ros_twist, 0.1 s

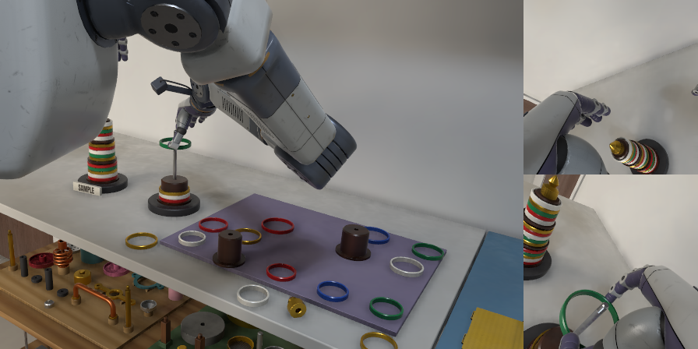R 648 -60 159, 17 17 -97, 88 43 23, 84, tips 52 8 105, 22 82 126, 5 132 118, -15 127 113, -33 116 94. L 640 109 338, 0 0 -100, -100 0 0, 96, tips 15 12 123, 21 -106 124, 4 -106 125, -13 -107 122, -28 -104 102. Base. Camera -427 -375 468, 94 11 -32, 14 -99 7

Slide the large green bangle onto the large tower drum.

right_twist: {linear: {x: -0.004, y: -0.004, z: -0.193}, angular: {x: -0.05, y: 0.09, z: 0.00}}
right_gripper: {position: 0.069}
right_thumb: {thumb_x: 0.000, thumb_y: 0.000, thumb_z: 0.000}
right_index: {index_x: 0.000, index_y: 0.000, index_z: 0.000}
right_middle: {middle_x: 0.000, middle_y: 0.000, middle_z: 0.000}
right_ring: {ring_x: 0.000, ring_y: 0.000, ring_z: 0.000}
right_little: {little_x: 0.000, little_y: 0.000, little_z: 0.000}
left_twist: {linear: {x: 0.000, y: 0.000, z: 0.000}, angular: {x: 0.00, y: 0.00, z: 0.00}}
left_gripper: {position: 0.096}
left_thumb: {thumb_x: 0.000, thumb_y: 0.000, thumb_z: 0.000}
left_index: {index_x: 0.000, index_y: 0.000, index_z: 0.000}
left_middle: {middle_x: 0.000, middle_y: 0.000, middle_z: 0.000}
left_ring: {ring_x: 0.000, ring_y: 0.000, ring_z: 0.000}
left_little: {little_x: 0.000, little_y: 0.000, little_z: 0.000}
cmd_vel: {linear: {x: 0.000, y: 0.000}, angular: {z: 0.00}}
